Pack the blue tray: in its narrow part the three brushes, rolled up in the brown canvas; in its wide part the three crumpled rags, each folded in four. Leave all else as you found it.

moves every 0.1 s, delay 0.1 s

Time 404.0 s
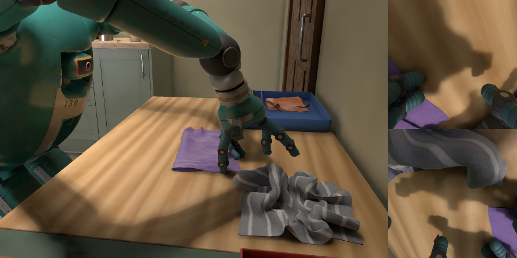C519 R531574402536591520408531525126t500426646i512575646m488573647e449489364 L531577419529592475569461439059t500539646i512463647m488463646e488505502

R506502499
R508502498i500495502
R508502499i500495502 Lm500497500
R508502499
R509502499i500494502
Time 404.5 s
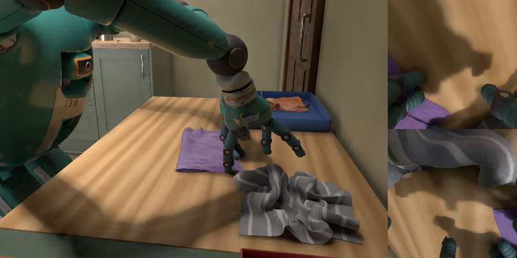C519 R534574402535591520408530525126t500426646i512575646m488573647e451490365 L531577419529592475569461439059t500539646i512463647m488463647e488504502

R509502498i500493502
R506502499 Lm500497500
R503502499i500494502
hold
hold
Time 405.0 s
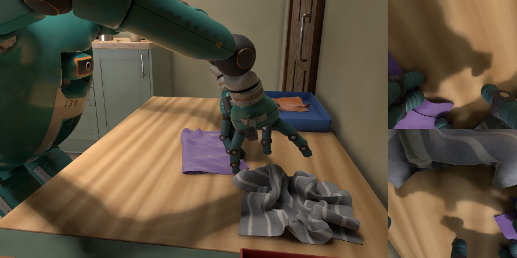C519 R537574402535591520408530525126t500426646i512573646m488573647e452492367 L531577419529592475569461439059t500539646i512463647m488463646e488505502

R501497499t500503500i500495501m500498499e499495500 L500496500m500496501e500494500
R501492499t500506502i500494502m500496501e498492500 L500491500e500490501
R500488500t500518505i500487504m500487504 L501487500m500498500
R499488500500501500500t500522504i500484503m500484504 L500488500499499500500
R499488500499505502500t500499497i500500498m500499498 L500488501499492502500t500496499i500503499m500503499
